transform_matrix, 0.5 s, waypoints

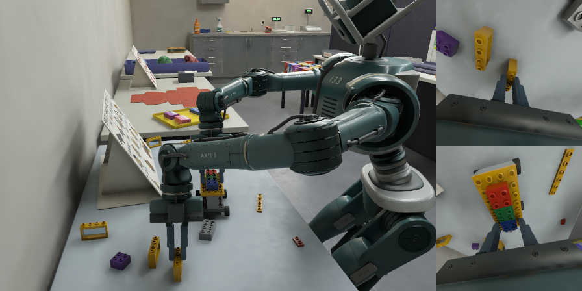R 439 199 104, -8 34 -94, -98 -21 0, 40. L 472 449 44, -7 34 -94, -98 -22 -1, 14. Base. Camera 292 1053 533, 14 -92 -36, -99 -15 0
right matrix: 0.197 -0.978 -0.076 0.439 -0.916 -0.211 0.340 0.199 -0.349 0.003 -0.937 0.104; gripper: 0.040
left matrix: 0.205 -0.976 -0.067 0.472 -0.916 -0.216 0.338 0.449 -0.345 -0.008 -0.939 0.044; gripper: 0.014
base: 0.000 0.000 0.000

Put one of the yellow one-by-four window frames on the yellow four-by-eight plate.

right matrix: 0.182 -0.980 -0.075 0.458 -0.920 -0.197 0.340 0.141 -0.348 0.007 -0.938 0.144
left matrix: 0.206 -0.976 -0.065 0.460 -0.916 -0.216 0.338 0.396 -0.344 -0.010 -0.939 0.104; gripper: 0.000
